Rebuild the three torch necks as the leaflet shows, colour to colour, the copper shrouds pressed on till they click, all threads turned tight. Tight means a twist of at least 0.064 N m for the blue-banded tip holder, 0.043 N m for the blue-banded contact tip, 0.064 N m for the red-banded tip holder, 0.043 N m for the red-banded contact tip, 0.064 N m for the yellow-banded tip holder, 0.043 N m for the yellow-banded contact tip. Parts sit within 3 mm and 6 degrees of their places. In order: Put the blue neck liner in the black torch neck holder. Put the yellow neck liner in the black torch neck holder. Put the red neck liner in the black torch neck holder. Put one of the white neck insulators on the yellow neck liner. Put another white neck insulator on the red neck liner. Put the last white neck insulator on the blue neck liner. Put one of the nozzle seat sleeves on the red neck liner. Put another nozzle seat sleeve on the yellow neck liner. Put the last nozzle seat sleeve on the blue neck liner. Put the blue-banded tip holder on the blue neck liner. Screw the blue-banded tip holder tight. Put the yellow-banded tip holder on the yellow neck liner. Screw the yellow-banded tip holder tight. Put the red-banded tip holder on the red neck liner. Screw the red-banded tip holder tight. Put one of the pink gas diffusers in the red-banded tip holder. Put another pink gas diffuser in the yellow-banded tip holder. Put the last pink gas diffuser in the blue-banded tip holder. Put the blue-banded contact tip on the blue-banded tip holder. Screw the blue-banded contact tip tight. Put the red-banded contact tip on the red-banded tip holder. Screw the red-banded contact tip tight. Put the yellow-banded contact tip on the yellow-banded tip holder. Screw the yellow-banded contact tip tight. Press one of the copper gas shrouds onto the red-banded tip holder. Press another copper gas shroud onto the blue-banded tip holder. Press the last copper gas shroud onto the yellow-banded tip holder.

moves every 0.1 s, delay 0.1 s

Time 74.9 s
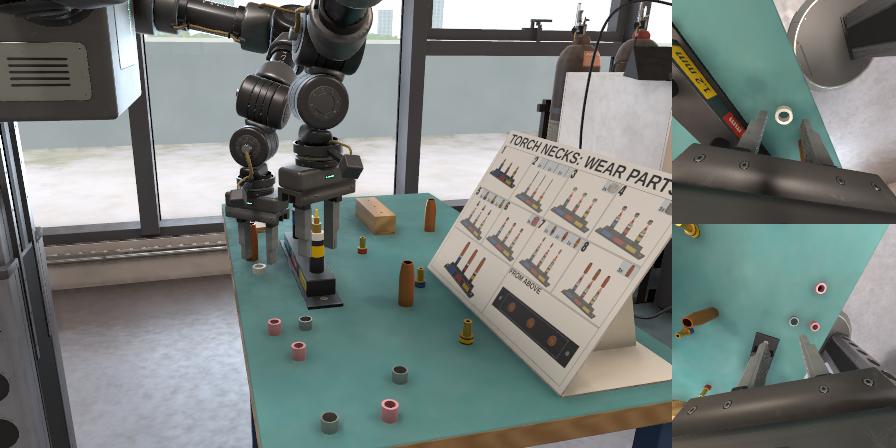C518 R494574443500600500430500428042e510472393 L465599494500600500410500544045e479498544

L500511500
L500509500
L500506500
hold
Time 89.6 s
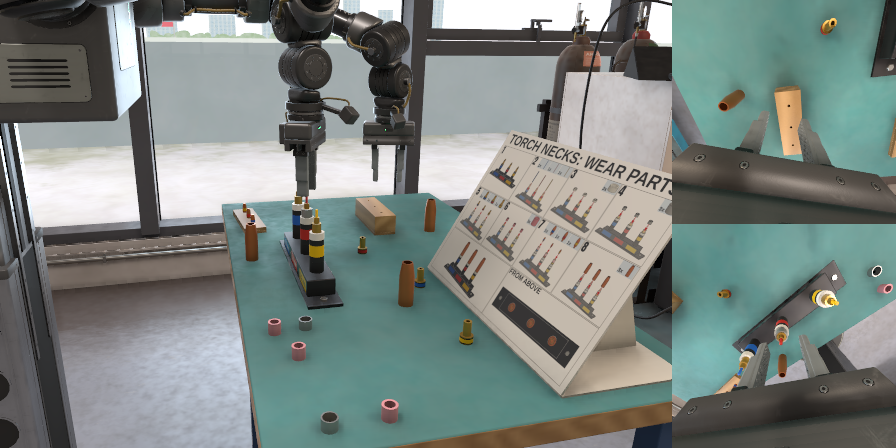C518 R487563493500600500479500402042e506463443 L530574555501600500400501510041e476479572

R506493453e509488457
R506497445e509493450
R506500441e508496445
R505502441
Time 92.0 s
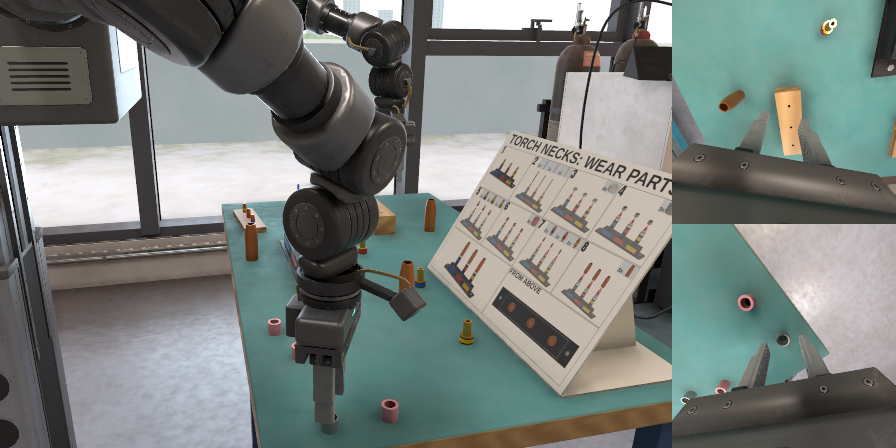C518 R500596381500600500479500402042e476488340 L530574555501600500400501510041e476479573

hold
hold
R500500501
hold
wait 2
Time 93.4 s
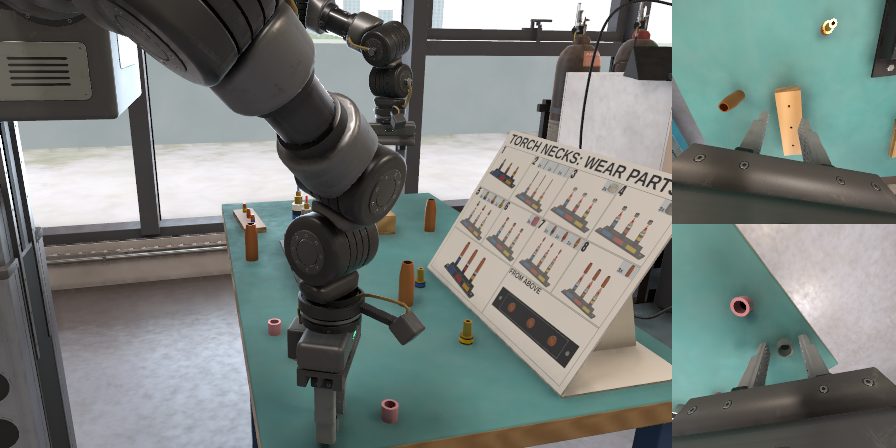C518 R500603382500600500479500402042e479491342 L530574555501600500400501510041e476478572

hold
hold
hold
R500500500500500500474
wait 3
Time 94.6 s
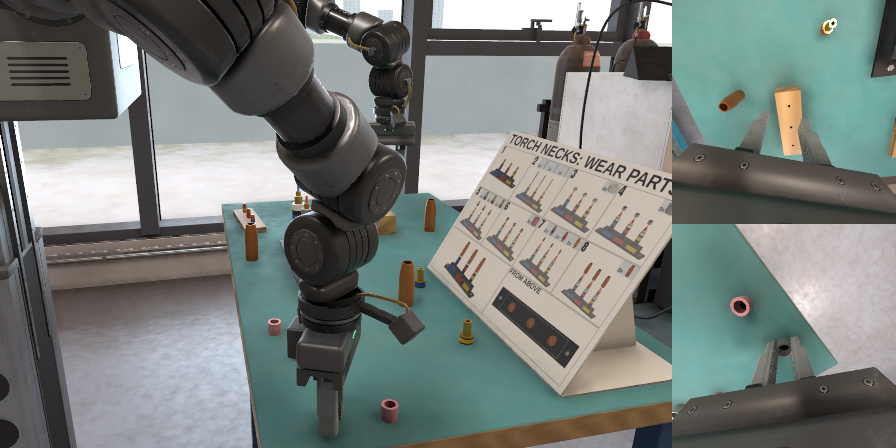C518 R500601382500600500479500402020e478490342 L530574555501600500400501510041e476478572

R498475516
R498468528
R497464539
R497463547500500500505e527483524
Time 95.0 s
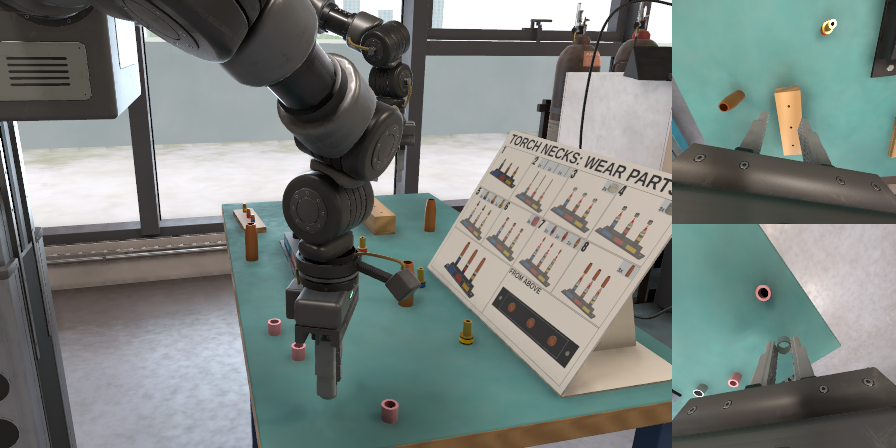C518 R499588394501600500479501402020e482486344 L530574555501600500400501510041e476478572

R497463549
R497464550
R496466551
R496467552
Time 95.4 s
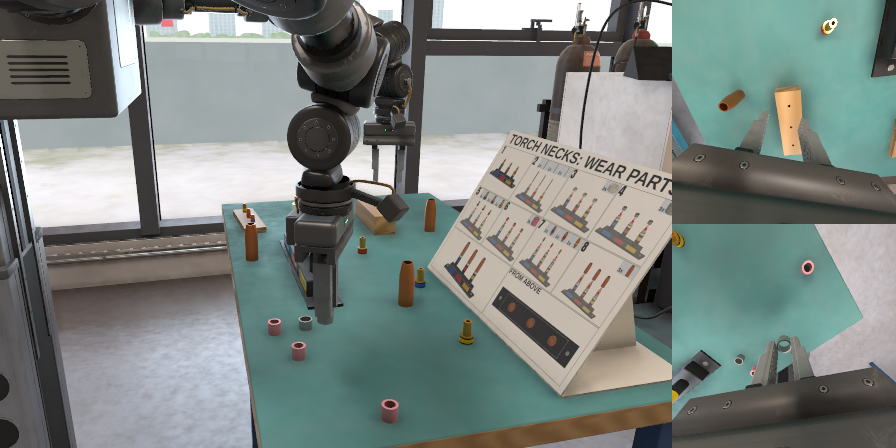C518 R498576411501600500479501402020e494479357 L530574555501600500400501510041e476478572

R496470553e531479549
R496471554e529475556
R496473556
R496477557
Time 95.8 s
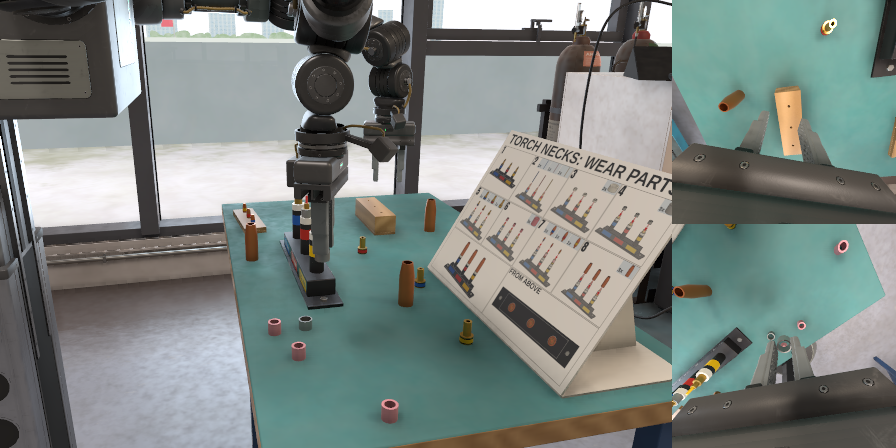C518 R496564432501600500479500402020e505470378 L530573555501600500400501510041e476478572

R495482558e516479563
R495486559e512476565
R496491559e508482563
R496495558e505494560
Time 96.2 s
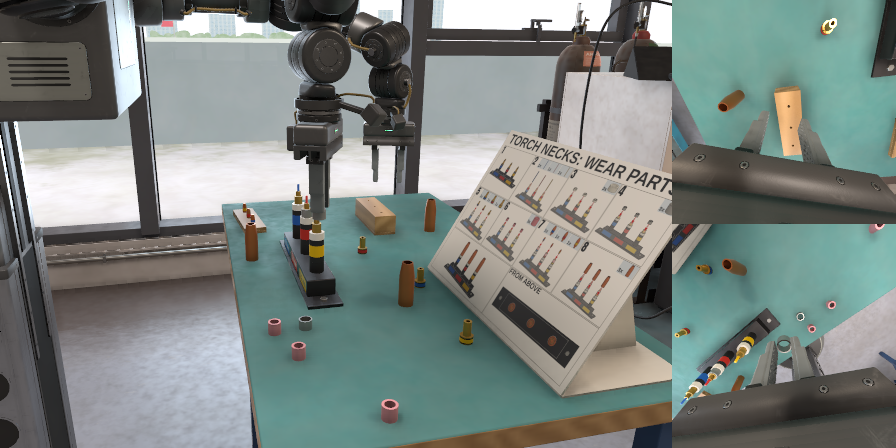C518 R494558456501600500479500402020e510462404 L530574555501600500400501510041e476478572

R495501552e503502551
R497506541e501506541
R498512528e500509530
R499514515
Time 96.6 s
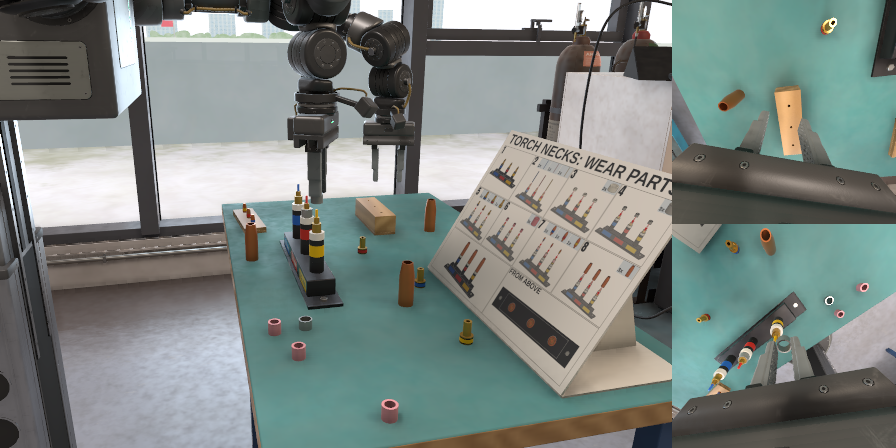C518 R493560473500600500479500402020e511464421 L530574555501600500400501510041e476478572

R499514506
R500509501
hold
hold
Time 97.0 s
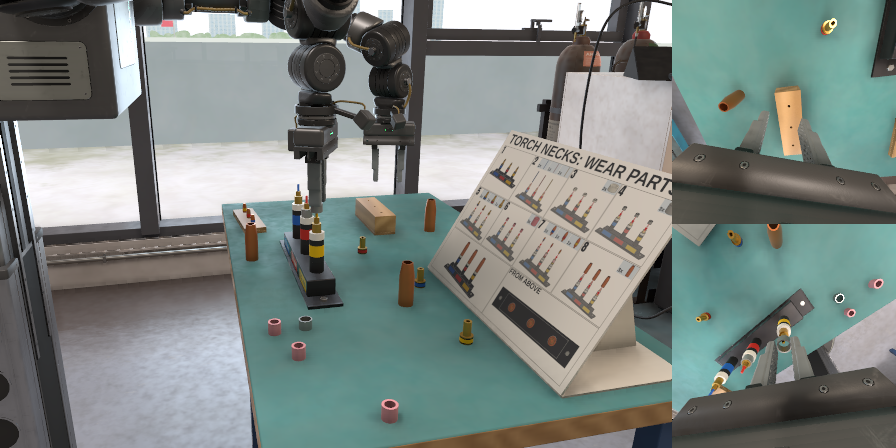C518 R493564474500600500479500402020e511467423 L530574555501600500400501510041e476478572

hold
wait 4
R499507500
R499513501
R499514501
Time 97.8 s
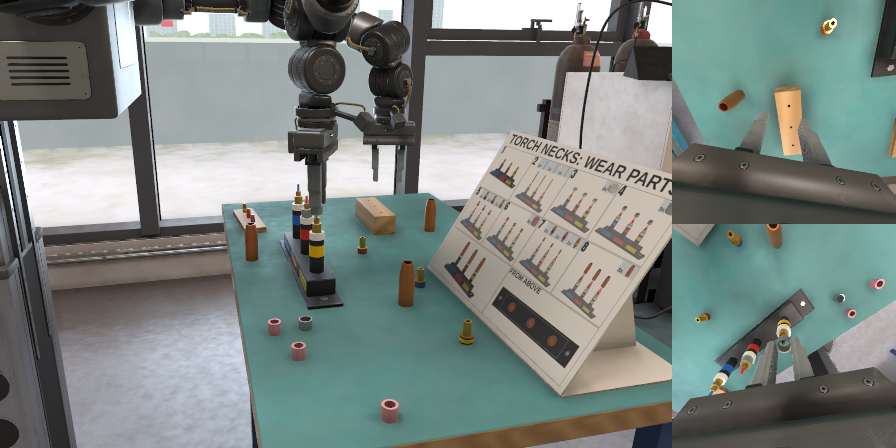C518 R493567474500600500479500402020e511469424 L530574555501600500400501510041e476478572

R500509500500499500500
R500506500500492500500
R500504500500485500500
R500503501500481500500
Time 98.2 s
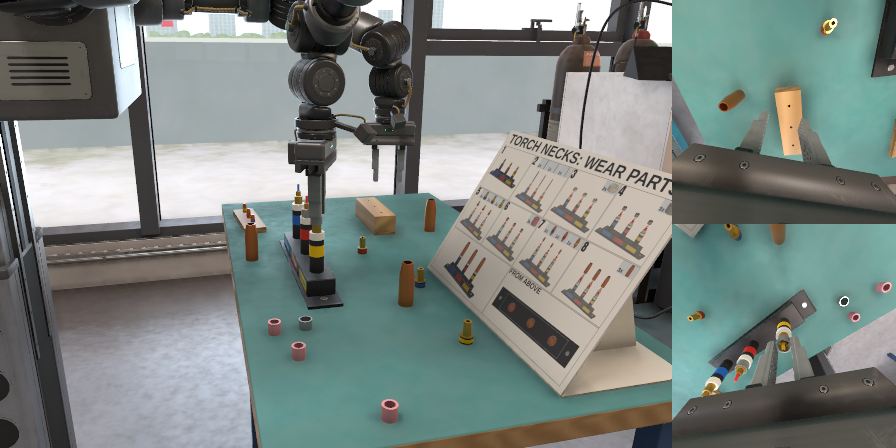C518 R493570474500600500489500401020e512471424 L530574555501600500400501510041e476478572

R500501501500480500500
R499501500500480500500
R499500499500480500500
R499501499500479500500
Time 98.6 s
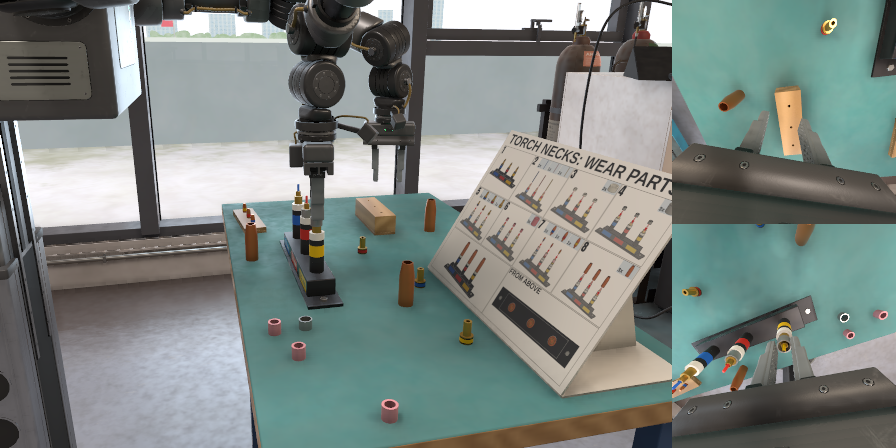C518 R493570474500600500516500401020e511471425 L530574555501600500400501510041e476478572

R500500500500481500500
R500500500500488500500
R500500500500495500500
hold
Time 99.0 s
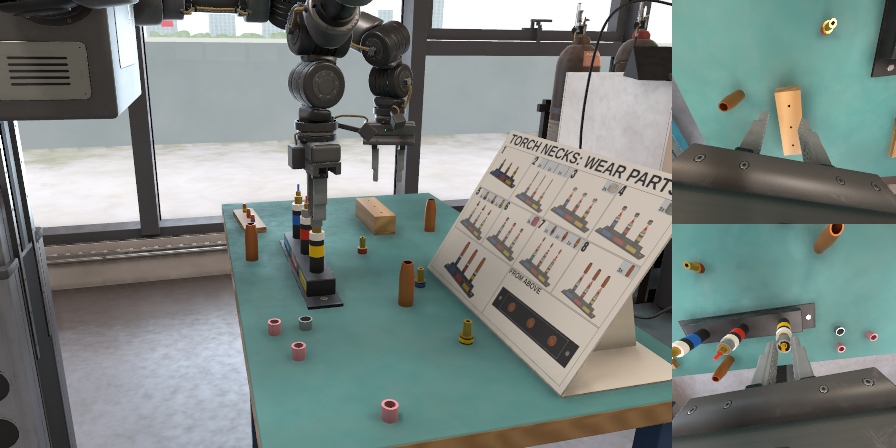C518 R493570474500600500534500406020e511471425 L530574555501600500400501510041e476478572

hold
hold
R500504500
R500508500
R500509500
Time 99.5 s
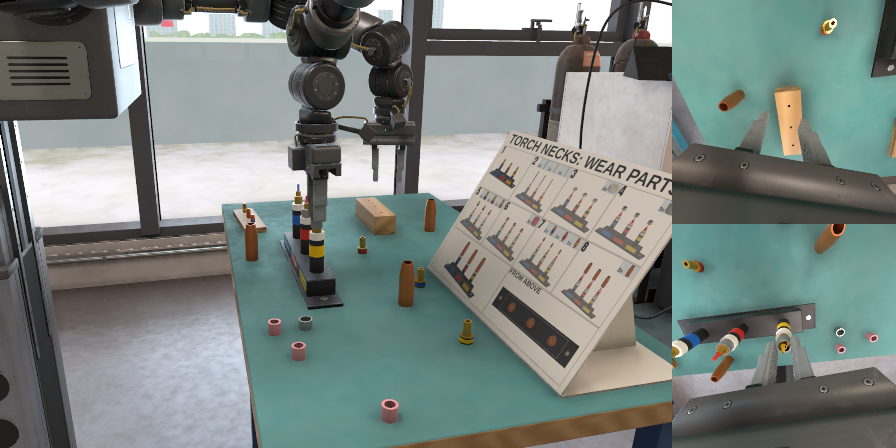C518 R493572474500600500534500406020e512472425 L530574555501600500400501510041e476478572

R500506500e500502502
Re500500501
hold
hold
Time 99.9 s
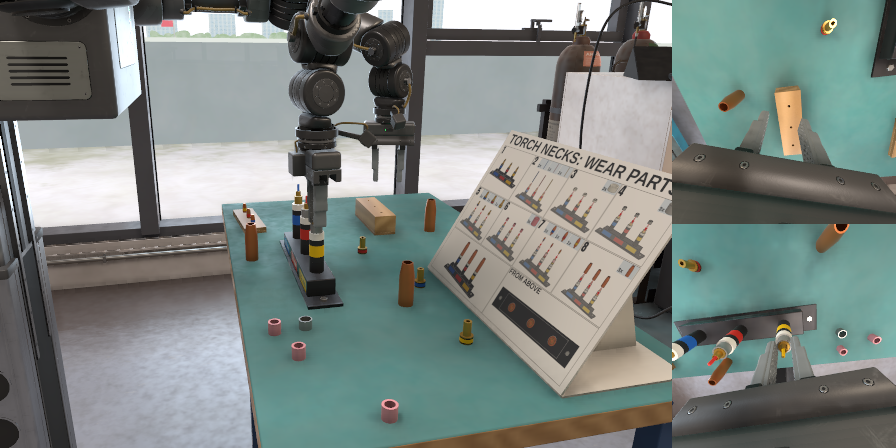C518 R493573474500600500534500406020e511473425 L530574555501600500400501510041e476478572

hold
R500501500500500500522
hold
hold
hold
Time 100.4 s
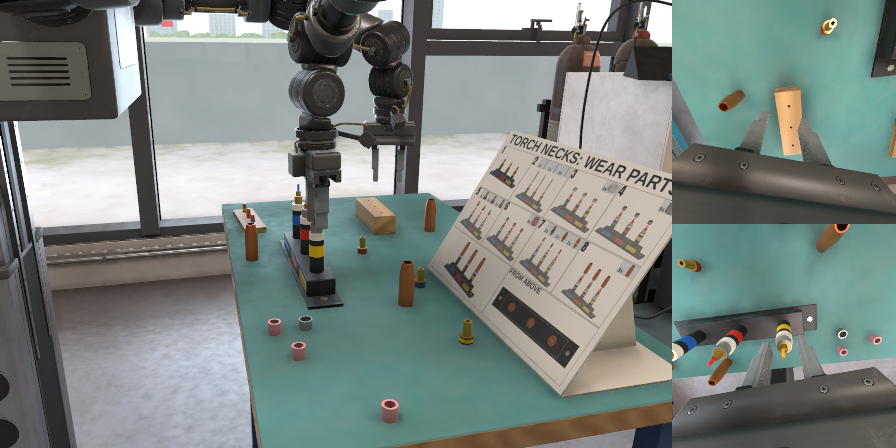C518 R493574474500600500534500406042e512473425 L530574555501600500400501510041e476478572

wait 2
R500497499
R500492499
R500484500
R499476500
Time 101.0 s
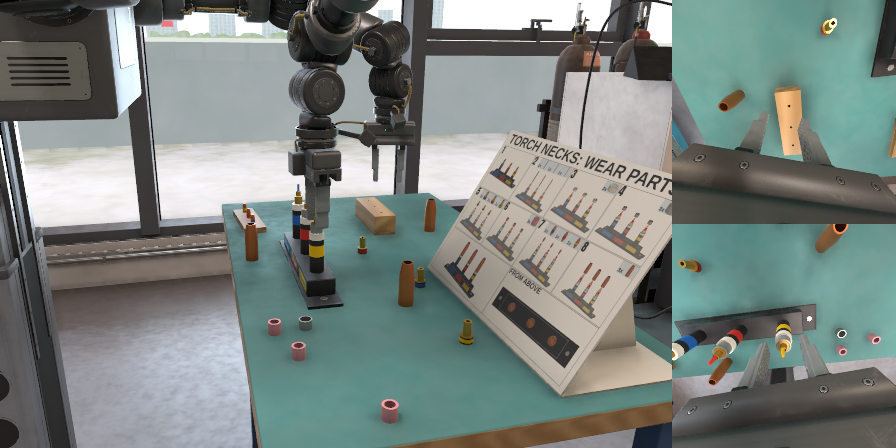C518 R493572474500600500534500406042e511471425 L530574555501600500400501510041e476478572

R499474496
R498477488
R498487475e499486478
R497498461
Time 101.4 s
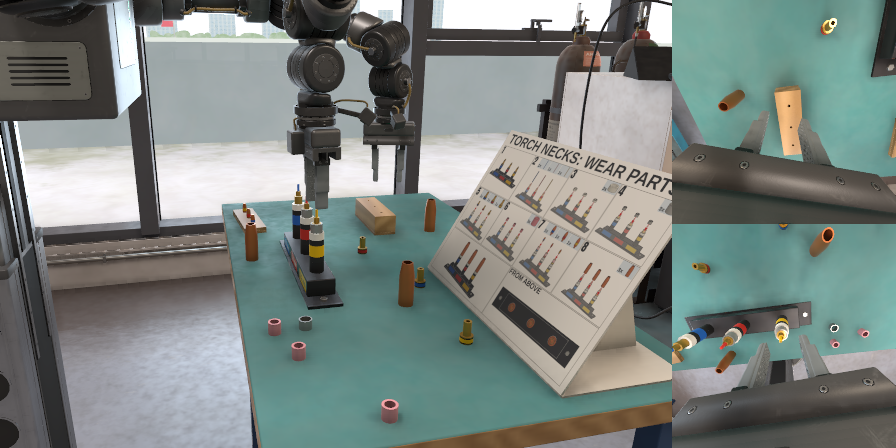C518 R492562472500600500534500406042e511463420 L530574555501600500400501510041e476478572

R496512452
R495525451
R496536457
R497544464
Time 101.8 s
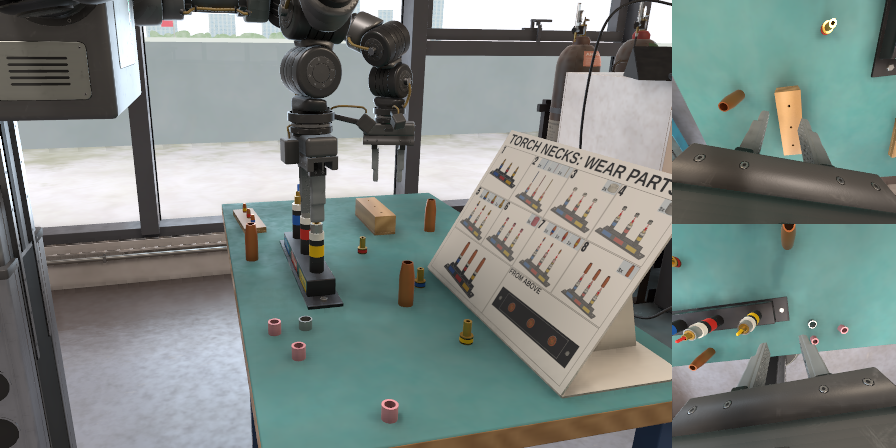C518 R491568454500600500534500406042e511470403 L530574555501600500400501510041e476478572

R497546471
R498547475e496537480
R498543481
R499536487
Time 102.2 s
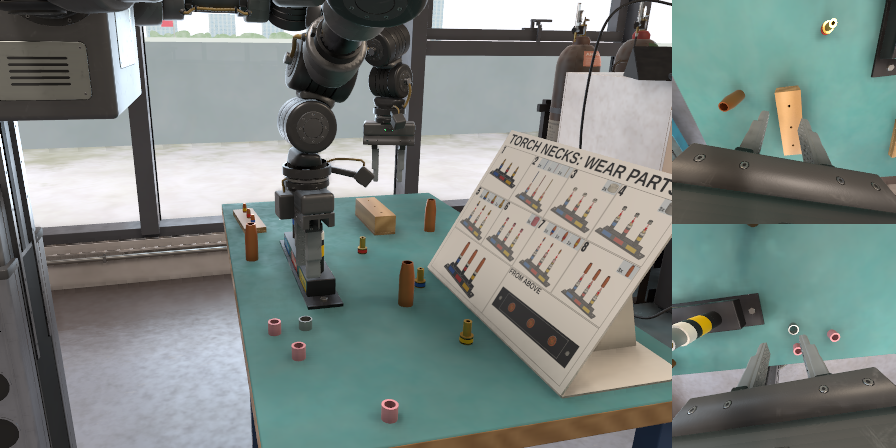C518 R490587442500600500534500406042e510485395 L530574555501600500400501510041e476478572

R499526492
R500517497
R500509500
R499504501
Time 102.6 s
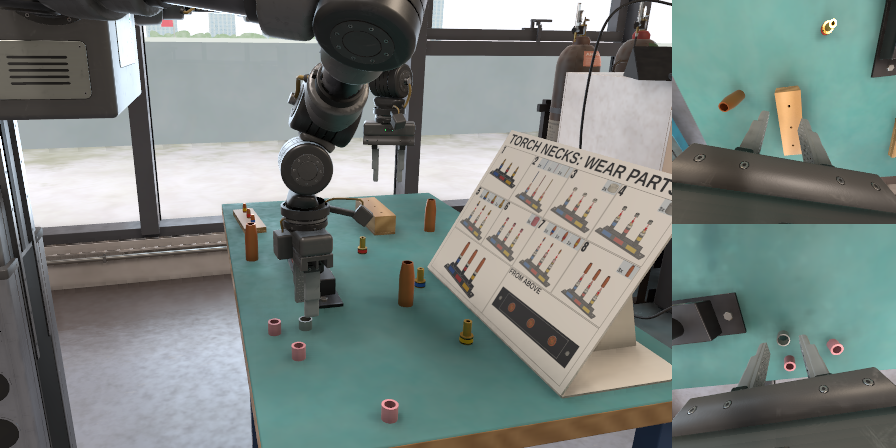C518 R490596440500600500534500406042e509492393 L530574555501600500400501510041e476478572

hold
hold
hold
hold
R500505500
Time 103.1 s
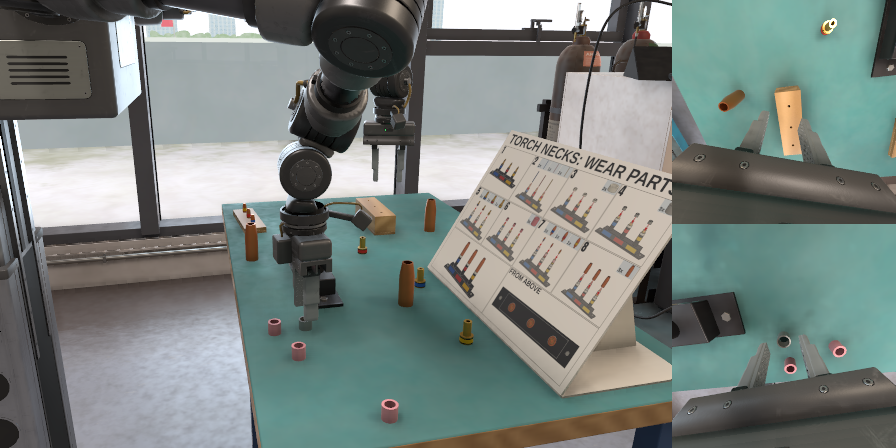C518 R490597440500600500534500406042e509492393 L530574555501600500400501510041e476478572

R500510500
R499513500
R499512500
R500509500
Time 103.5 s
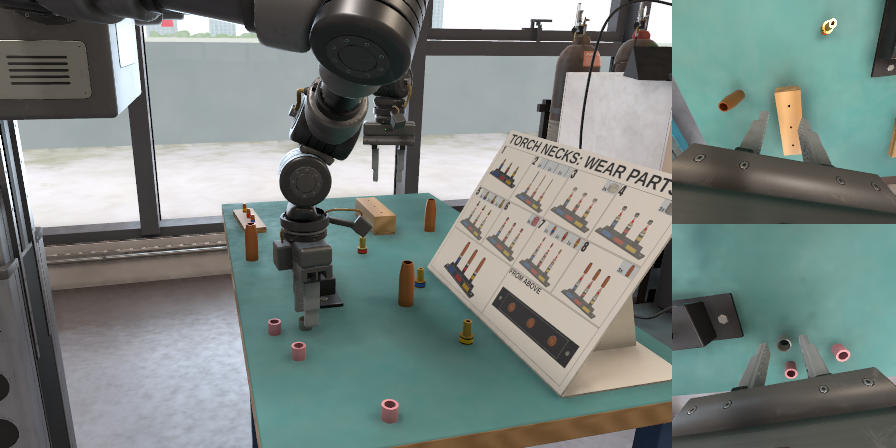C518 R490601440500600500534500406042e509496393 L530574555501600500400501510041e476478572

R500506500
Re498506499
hold
hold
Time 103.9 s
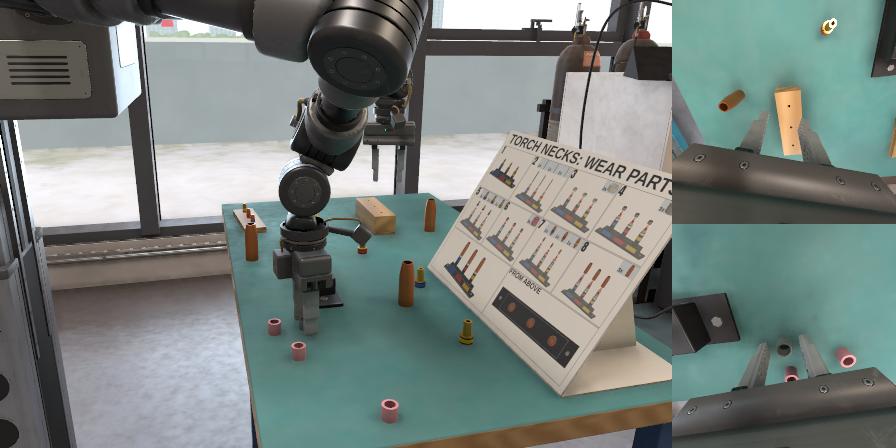C518 R489603440500600500534500406042e508498393 L530574555501600500400501510041e476478572

hold
hold
R500500500500500500474
hold
hold
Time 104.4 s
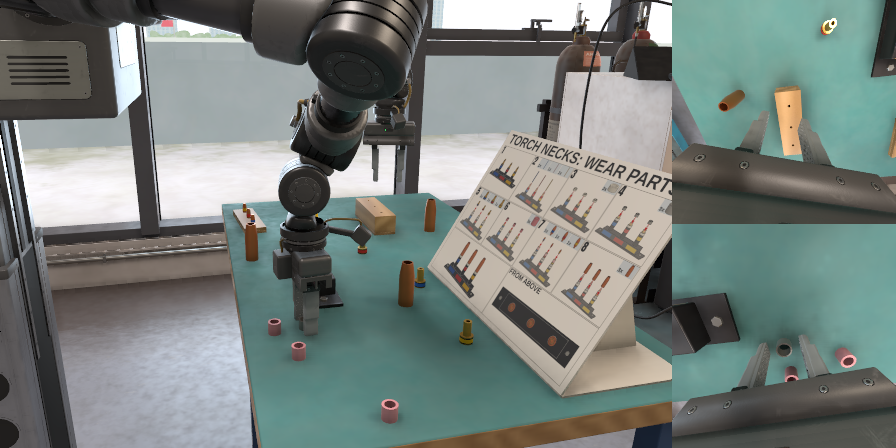C518 R490603440500600500534500406029e508498393 L530574555501600500400501510041e476478572

hold
hold
hold
R500496500
R500491501
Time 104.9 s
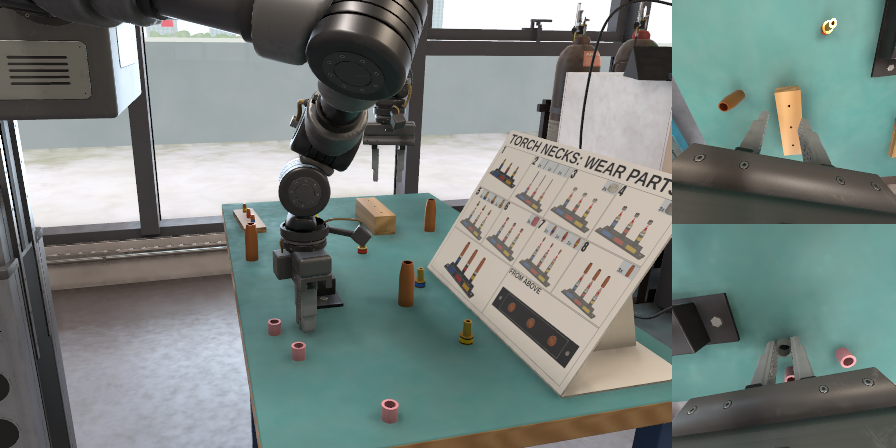C518 R490603440500600500534500406020e508497393 L530574555501600500400501510041e476478572

R498482507
R495474516
R493466528
R491461538
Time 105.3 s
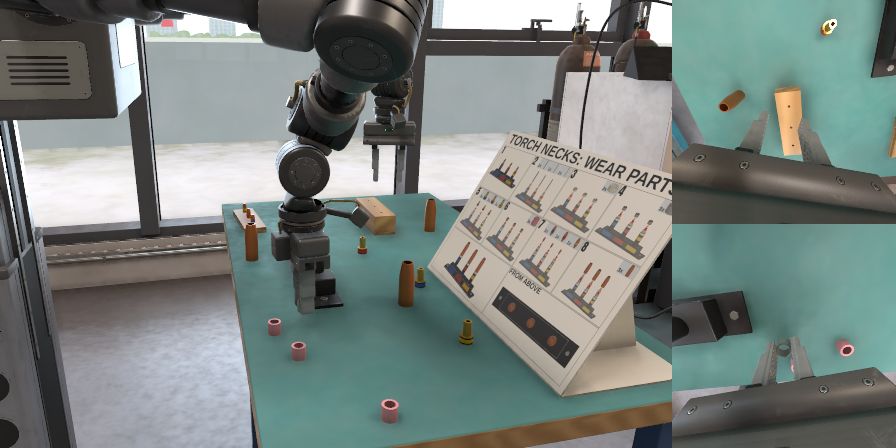C518 R488593445500600501534501406020e510491398 L530574554501600500400501510041e476478572

R489459544
R488459546
R489459546e501465551 Le500500500
R490460546
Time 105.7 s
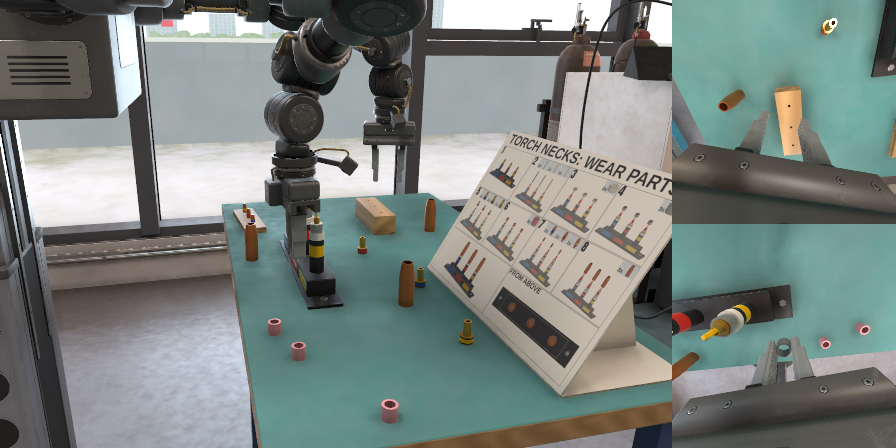C518 R484577463500600500534500406020e512479417 L530574555501600500400501510041e476478572

R491461547
R491462549
R494464552
R497468553
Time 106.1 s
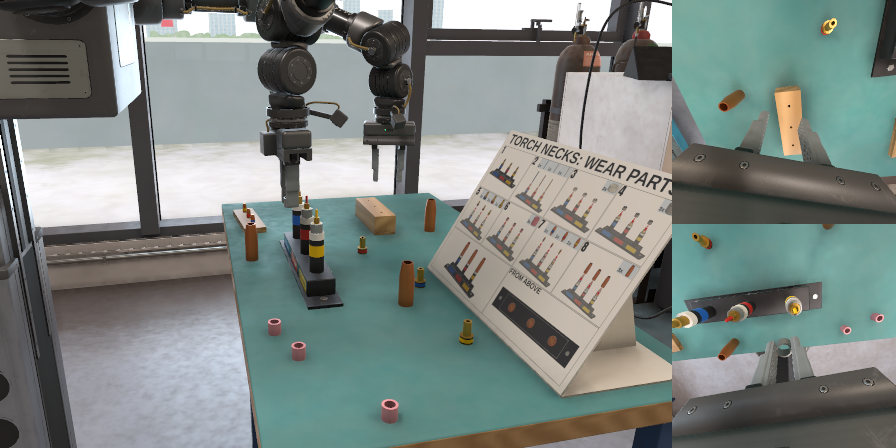C518 R481562482500600500534500406020e509467435 L530574555501600500400501510041e476478572

R500475556
R502484558e481488546
R504495558e480496546
R504505554e481504542
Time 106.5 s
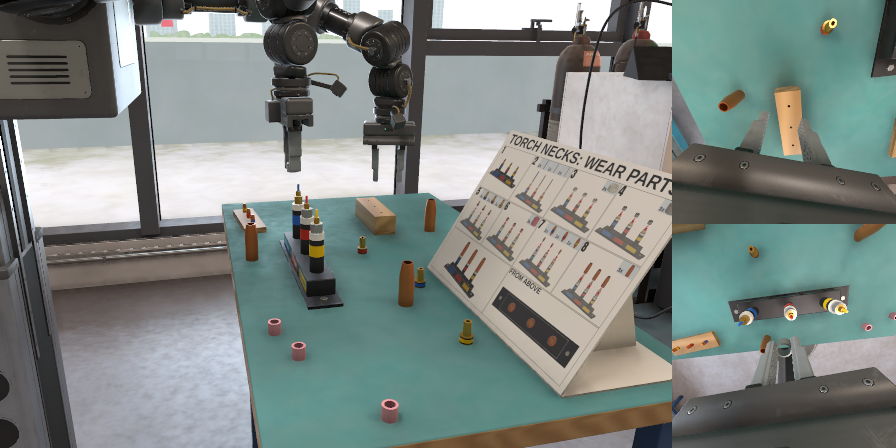C518 R481555505500600499534499406020e502462453 L530574555501600500400501510041e476478572

R503514544
R502520530
R501521517
R501517506
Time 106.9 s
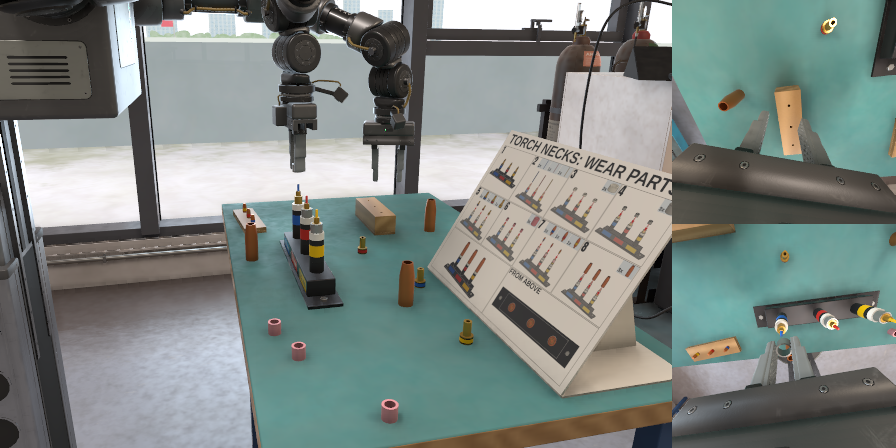C518 R482562519500600500534500406020e497467465 L530574555501600500400501510041e476478572

R500511501
R500505499
hold
hold
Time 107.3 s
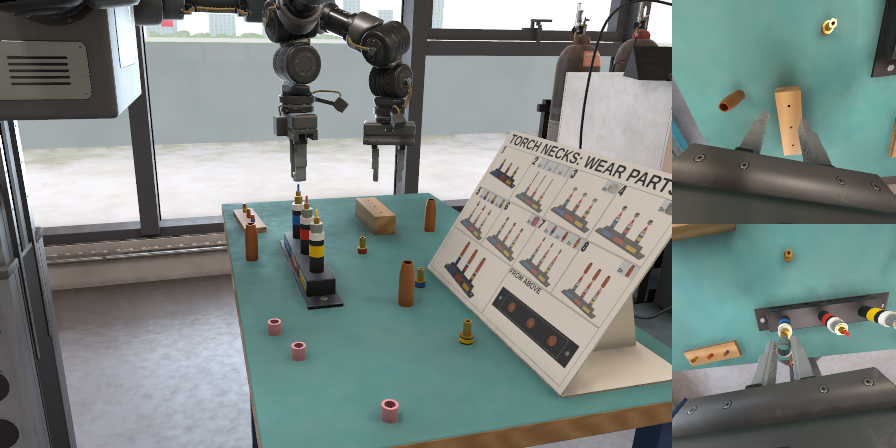C518 R482564519500600500534500406020e497469465 L530574555501600500400501510041e476478572

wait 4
R500506500
R500512500
R500516499
R500515499
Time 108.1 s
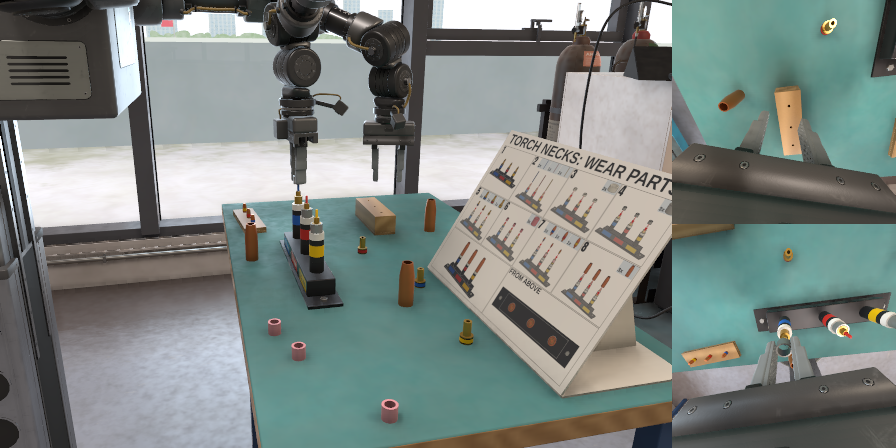C518 R482567518500600500534500406020e497472465 L530574555501600500400501510041e476478572

R500512499500500500500
R499508499500499500500
R500505500500492500500
R501504500500485500500
